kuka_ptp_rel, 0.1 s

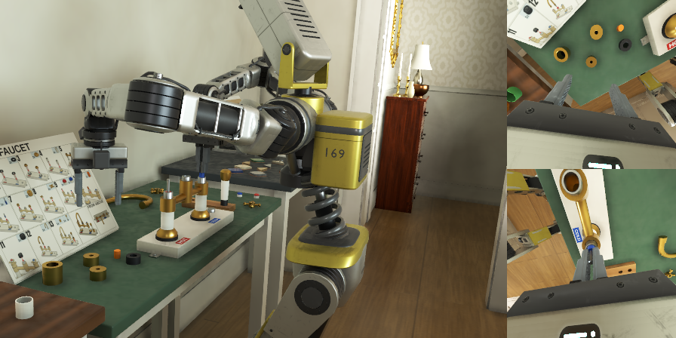R joints 116 37 -112 122 -75 75 -11, 350 -116 182, 0 0 -100, 100 0 0, 7. L joints 123 68 -122 113 -80 84 -6, 391 319 181, 0 0 -100, -74 -68 0, 70. Torso joints 403. Base. Camera -290 1269 502, 32 -92 -20, -94 -34 6

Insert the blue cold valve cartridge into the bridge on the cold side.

R: PTP_REL {A1 -0.60, A2 -0.11, A3 -0.41, A4 0.07, A5 -0.82, A6 -0.51, A7 0.25}
R: GRIP(0.0)
